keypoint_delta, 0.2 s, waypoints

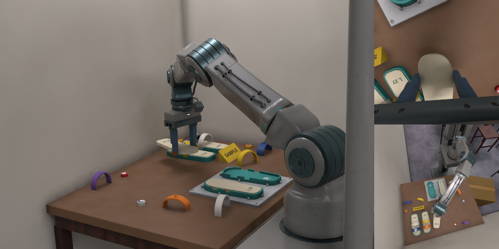R -36 589 1834, 0 100 1, -77 0 -64, 60. Base. Camera 665, -1 27 96, 100 5 0

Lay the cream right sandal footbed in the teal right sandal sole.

R515490491503500474497500522 B500500500
